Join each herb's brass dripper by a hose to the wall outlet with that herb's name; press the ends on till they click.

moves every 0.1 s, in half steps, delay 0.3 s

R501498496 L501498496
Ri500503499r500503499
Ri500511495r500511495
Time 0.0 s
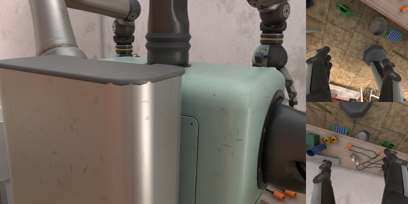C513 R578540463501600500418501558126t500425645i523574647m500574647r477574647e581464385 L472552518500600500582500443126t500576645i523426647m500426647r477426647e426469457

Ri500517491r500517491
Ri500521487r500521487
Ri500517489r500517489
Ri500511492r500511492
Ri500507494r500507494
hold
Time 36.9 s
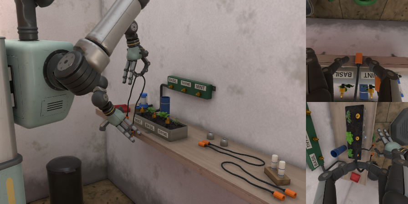C513 R484551611523596516426528439000t500490630i523587641m500506633r477587641e480467526 L466621607549580534446498584038t500530645i523399631m500474646r477400632e372570627

Ri500496502r500496502 L502498501t500495500m500504500e503486505
Lt500495500m500505500e500492503
Ri500499500r500499500 Lt500495500m500504500
Ri500499500r500499500 Lt500495500m500504500
Ri500498500r500498500 Lt500495500m500505500
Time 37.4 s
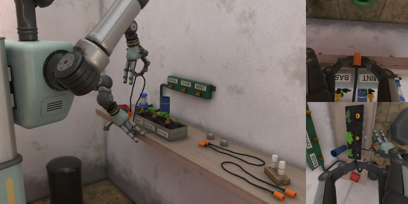C513 R484550611523596516426528439000t500490630i523581644m500506633r477581644e480467526 L469622610547581534444497583025t500523645i523399631m500480646r477400631e376564629

Ri500497501r500497501 Lt500495500
L501498496t500492497i500500499m500513495r500499499
L505490491t500483492i500503502m500526486r500502501e517480501
L509480482t500475487i500505504m500537477r500505504e533460503
R500498497 L519462467t500475487i500506504r500506505e557440499
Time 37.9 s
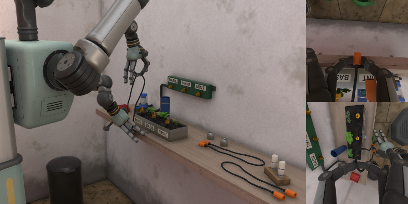C513 R484550611523596516426528439000t500490630i523578645m500506633r477578645e480467526 L469622610547581534444498583016t500518646i523399631m500484647r477400631e376564629

L527448453t500474486i500504503m500537477r500505503e574428490
R497494498 L532438447t500473486i500503502m500537477r500503502e581414483
R495492496 L534436445501502498500r500502502e574402478
R493490497 L535436446502504494500r500506503e564390474
R490488497 L536438449503506493500i500498499r500504502e554394471
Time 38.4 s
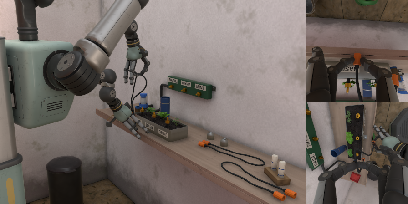C513 R484550611523596516426528439000t500490630i523577645m500506633r477577645e480467526 L474613602547581534444498583010t500516644i523411640m500487645r477409639e387552628

R490488497 L547444461505506491500t500474486r500501500e542410467
R491490498 L558452475503508490500e536422468
R494494498 L570462489504508488500e520444475
R494496498 L578466498504508488500e516474480
R496498499 L581466501504508488500e517490483
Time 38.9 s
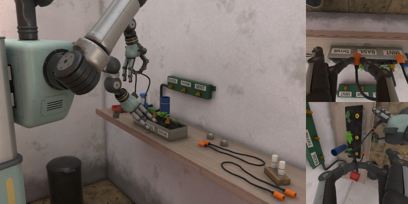C513 R482547610523596516426528439000t500490630i523577645m500506633r477577645e479465526 L486597589554577534448499585010t500515644i523412640m500487645r477417644e404524621

R497504498 L578468501504508488500
R504510498 L566472501505508491500
R509512502 L550478502503506493500
R517514508 L530486501502504494500
R521516512 L511494499
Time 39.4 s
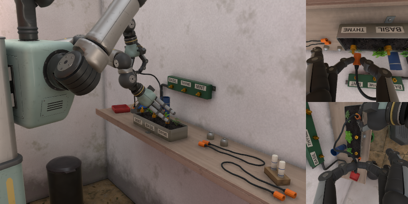C513 R481548610523596516426528439000t500490630i523577645m500506633r477577645e479466526 L508589589564570533454500589010t500515644i523411640m500487645r477417644e410516614

R524516514 L501496498501500498500
R527512517
R527510517
R526506516
R523504516
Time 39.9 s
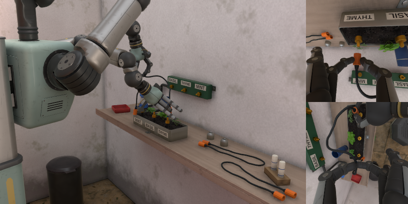C513 R488552613523596516426528439000t500490630i523577645m500506633r477577645e481469528 L514586589566567533456500590010t500515644i523411640m500487645r477417644e412516612

R522502515
R518500512
R514500508
R508500506
R503498502
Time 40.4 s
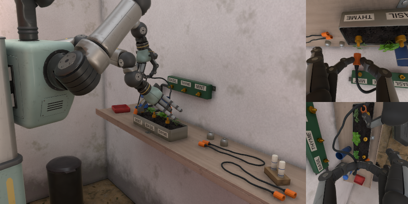C513 R495554618523596516426527439000t500490630i523577645m500506633r477577645e481472532 L514586589566567533456500590010t500515644i523411640m500487645r477417644e412516612

R500498500
hold
hold
hold
L497498500
R496498499
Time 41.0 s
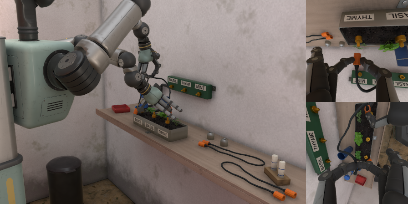C513 R497554619523596516426528439000t500490630i523577645m500506633r477577645e481473533 L514586589566567533456500590010t500515644i523411640m500487645r477417644e412516612

L496500499
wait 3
L494500498
L491502495498500499500
L488508496
L487512494498500499500
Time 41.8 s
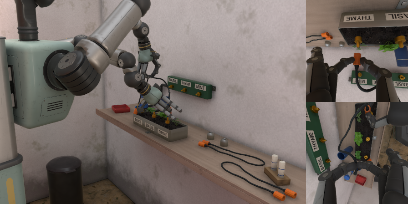C513 R497554619523596516426528439000t500490630i523577645m500506633r477577645e481473533 L514586589566567533456500590010t500515644i523411640m500487645r477417644e412516612

L488516496
L494516498
L497514498
L498512499
L498510499
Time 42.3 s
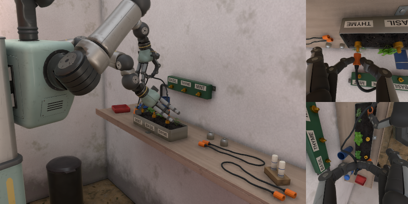C513 R497554619523596516426528439000t500490630i523577645m500506633r477577645e481473533 L512590589567567532456501590010t500515644i523411640m500487645r477417644e411518614

L498506499
hold
hold
hold
L498504499
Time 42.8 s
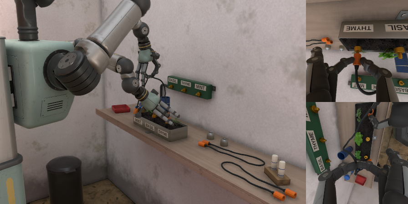C513 R497554619523596516426528439000t500490630i523577645m500506633r477577645e481473533 L512593588567567532456501590010t500515644i523411640m500487645r477417644e411520614

L500508500
L500514500
L497518500
L496522499e500510500
Re492500507 L498526499e501510498
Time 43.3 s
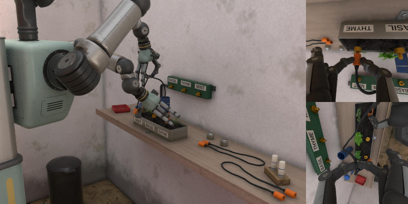C513 R497554619523596516426528439000t500490630i523577645m500506633r477577645e481473533 L512593589567567532456501590010t500515644i523411640m500487645r477417644e411520614

L502522501e502508497
L503520502499500502500
L509512507
hold
L511512509
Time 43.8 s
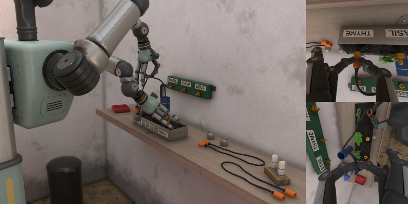C513 R496554619523596516426528439000t500490630i523577645m500506633r477577645e480473533 L511597588567567532456502590002t500510642i523411640m500491644r477417644e412521614

hold
hold
L509510507t500484492i500499499m500530481r500493496
L509508507t500499499i500494496m500511494r500488492
L509504507t500517503i500490492m500487501r500483488
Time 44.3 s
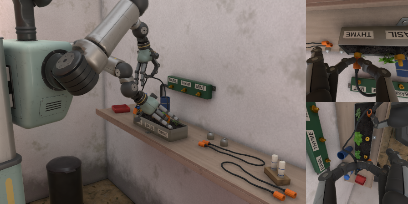C513 R496554619523596516426528439000t500490630i523577645m500506633r477577645e480473533 L511597588568566532456502590002t500510641i523411640m500490644r477417644e412522614

L508502506t500523503i500489491m500478502
L506498505t500526504m500474503
Lt500516502i500494495r500494494
R495496496 L489488494t500506501m500494501r500496496
R495496496500502500500 L481482492r500496496
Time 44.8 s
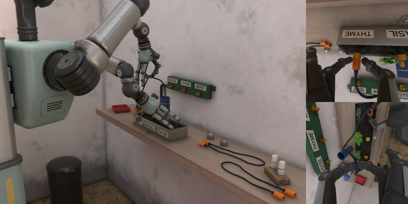C513 R497554620523596516426528439000t500490630i523577645m500506633r477577645e480473533 L512598589567567532456502590029t500524644i523401633m500477646r477403634e412522614

L465476492t500499500m500502500r500498498
L447472496
L428478507
L414486518r500498498e451486542
L408494529e440484547
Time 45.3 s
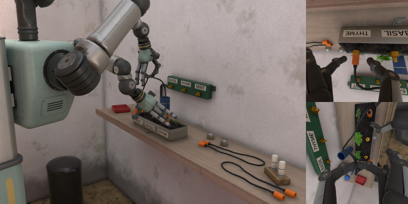C513 R497554619523596516425528439000t500490630i523577645m500506633r477577645e480473533 L507594588567567532456502590049t500534645i523397629m500467647r477402633e410520615

L410498538499500502500
L420500552496502505500
L432498563491502508500
L438498574488504511500e385498551
L442498579486506514500e385496541
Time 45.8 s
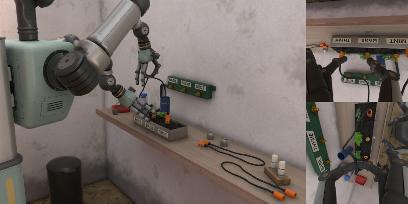C513 R497554619523596516425527439000t500490630i523577645m500506633r477577645e480473533 L484591595567567531456502590049t500534645i523397629m500467647r477404635e395516627

L445498582485506516500e391500531
L448496584483506515500e401502521
L460494586484506513500
L473494581486506514500
L489496568488504511500
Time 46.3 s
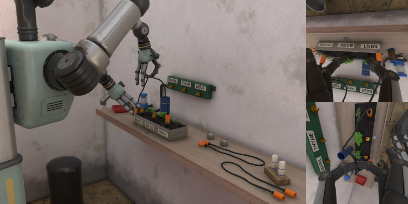C513 R497554620523596515425528439000t500490630i523577645m500506633r477577645e480473533 L467591617559578519460508591049t500534645i523397629m500467647r477404635e366515639

L501496550491502508500
L503496528
L502496507500500503500
hold
hold
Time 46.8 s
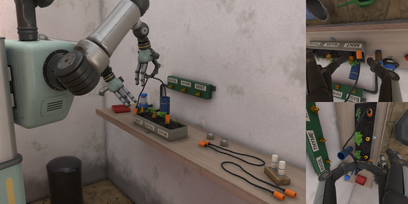C513 R497554620523596515425527439000t500490630i523577645m500506633r477577645e480473533 L463590635552585507463515591049t500534645i523397629m500467647r477404635e353516641

L500500497500500500500
hold
L501500498t500498500m500502500r500493494
L504506501496500499500t500495500m500505500
L511512506488502498500t500495500
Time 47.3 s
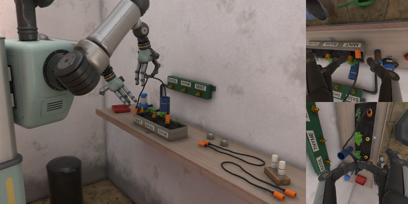C513 R496554620523596515426528439000t500490630i523577645m500506633r477577645e480473533 L463590636551586507463515592049t500534645i523397629m500467647r477404635e354515641

L518522512484504497500t500494500m500505500
L526530513481504498500t500494500m500505500
L530532511484502497500t500494500m500505500
L529524508491502498500t500494500m500505500
L523518506t500494500m500505500
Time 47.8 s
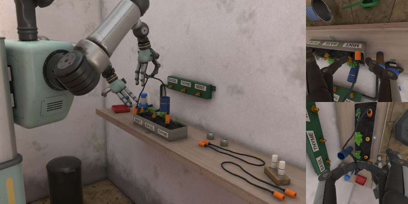C513 R496554620523596515426528439000t500490630i523577645m500506633r477577645e480473533 L466595638552585498465524590038t500529645i523397629m500473647r477399631e354518641

L517514501t500494500m500505500
L508506499t500494500m500505500
L504502498t500494500m500505500
Lt500494500m500505500
Lt500494500m500502500
